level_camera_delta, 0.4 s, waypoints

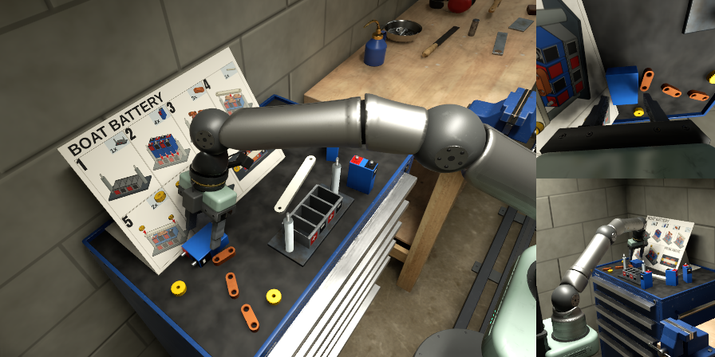R -169 587 420, -23 94 -25, 75 1 -66, 63. Camera 1603, -5 72 69, 100 7 0

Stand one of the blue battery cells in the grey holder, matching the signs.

R500526502499501500500
